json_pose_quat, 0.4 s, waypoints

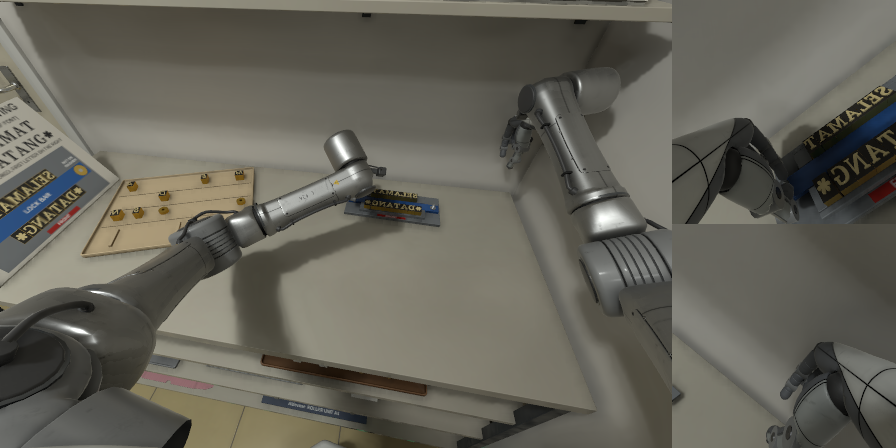R 882 -196 967, 0 0 -100, 98 22 0, 21, tips 14 25 134, 16 77 135, 7 47 80, -11 43 71. L 772 175 835, 0 0 -100, -99 -11 0, 0, tips 18 -41 122, 19 -63 124, 7 -48 70, -11 -46 62. Base. Head 18 45. Camera 135 26 1371, 67 22 -71, 31 -95 0
{"right": {"position": [0.882, -0.196, 0.967], "rotation": [0.001, -0.624, -0.782, 0.001], "gripper": 0.021, "thumb": [0.014, 0.025, 0.134], "index": [0.016, 0.077, 0.135], "middle": [0.007, 0.047, 0.080], "ring": [-0.011, 0.043, 0.071]}, "left": {"position": [0.772, 0.175, 0.835], "rotation": [0.001, -0.745, 0.667, 0.001], "gripper": 0.000, "thumb": [0.018, -0.041, 0.122], "index": [0.019, -0.063, 0.124], "middle": [0.007, -0.048, 0.070], "ring": [-0.011, -0.046, 0.062]}, "base": [0.000, 0.000, 0.000], "head": [0.316, 0.785]}

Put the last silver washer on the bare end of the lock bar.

{"right": {"thumb": [0.014, 0.024, 0.134], "ring": [-0.011, 0.044, 0.071]}, "left": {"position": [0.773, 0.175, 0.831], "thumb": [0.019, -0.046, 0.121], "index": [0.020, -0.058, 0.122]}}
